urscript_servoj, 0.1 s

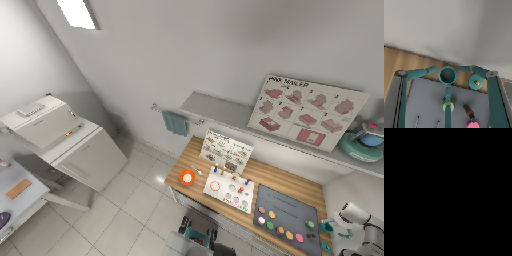R joints 80 68 -111 33 -82 61 -12, 469 -820 82, -2 -30 -95, -94 33 -8, 67, tips 0 -40 200, 35 20 199, -34 20 199. Torso joints 442. Base. Camera 53 14 1166, 62 25 -74, 36 -93 -1
servoj([1.4001, 1.1816, -1.9431, 0.5724, -1.4318, 1.0714, -0.2043])
rq_move(157)
set_thumb([0.000, -0.040, 0.200])
set_index([0.035, 0.020, 0.199])
set_middle([-0.034, 0.020, 0.199])
set_torso([0.442])
set_base([0.000, 0.000, 0.0000])

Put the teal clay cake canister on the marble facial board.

servoj([1.3613, 1.1656, -1.9366, 0.5449, -1.4058, 1.0541, -0.2079])
rq_move(156)
set_middle([-0.035, 0.020, 0.199])
set_base([0.000, 0.000, 0.0002])
